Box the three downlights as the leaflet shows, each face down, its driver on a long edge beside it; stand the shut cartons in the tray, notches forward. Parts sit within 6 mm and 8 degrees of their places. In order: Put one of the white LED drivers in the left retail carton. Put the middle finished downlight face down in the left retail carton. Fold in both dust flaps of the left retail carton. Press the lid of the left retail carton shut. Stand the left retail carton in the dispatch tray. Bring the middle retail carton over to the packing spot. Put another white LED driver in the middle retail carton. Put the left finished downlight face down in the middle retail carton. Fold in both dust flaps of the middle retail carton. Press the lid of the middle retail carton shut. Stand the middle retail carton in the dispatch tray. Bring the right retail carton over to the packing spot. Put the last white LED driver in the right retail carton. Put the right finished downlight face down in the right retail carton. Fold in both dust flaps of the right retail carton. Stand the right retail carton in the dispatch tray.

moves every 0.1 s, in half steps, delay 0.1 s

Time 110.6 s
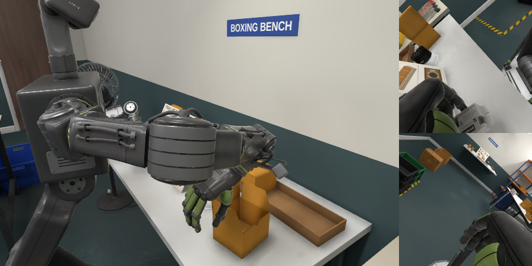C520 R499601374477597491415476453035t515522624i521571625m504572625r488572621l472574609e491537337 L427633526499600501447498585021t515479624i515430625m507455563r489457556l478459551e348596528

L564516396
L564514399e554544495
L564510399e566552486
L565508397e575556477
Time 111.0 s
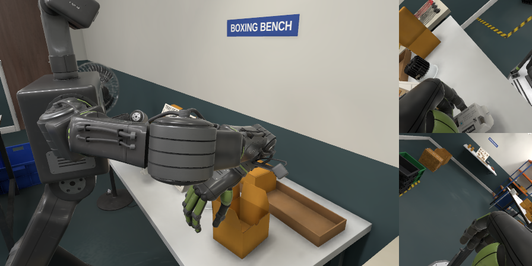C520 R499601374477597491415476453035t515522624i521571625m504572625r488572621l472574609e491537337 L441637504499600501447499585021t515479624i515430625m507455563r489457556l478459551e360605527

L567506398500500500500e583556469
L566504400e590556458
L566500400e590550447
L564498399e590544440
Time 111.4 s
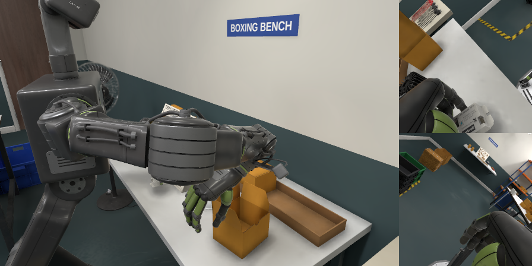C520 R499601374477597491415476453035t515522624i521571625m504572625r488572621l472574609e491537337 L455638481498600501447498585021t515479624i515430625m507455563r489457556l478459551e379617518

L562496402e586534439
L556496412e576524442
L541496434
L526496457
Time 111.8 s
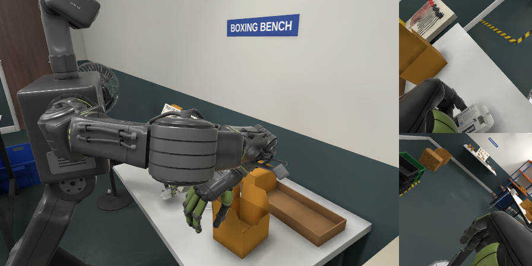C520 R499602374477597491415476453035t515522624i521571625m504572625r488572621l472574609e491537337 L468638462498600501447498585021t515479624i515430625m507455563r489457556l478459551e396623506

L510496481
L501498496
L499498502
hold
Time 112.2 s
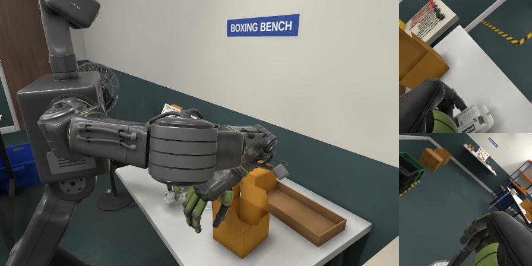C520 R499601374477597491415476453035t515522624i521571625m504572625r488572621l472574609e491537337 L469638460499600500447499585021t515479624i515430625m507455563r489457556l478459551e398623505

hold
hold
L498498503t500481496r500499500
L497498505
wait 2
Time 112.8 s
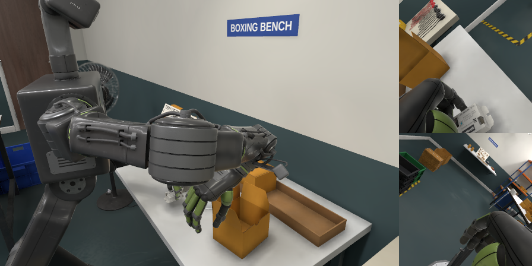C520 R499601374477597491415476453035t515522624i521571625m504572625r488572621l472574609e491537337 L469638460499600500447499585021t514479624i515430625m507455563r490457556l478459551e398623505

hold
L497506501
L497514501500498500500
L498524499
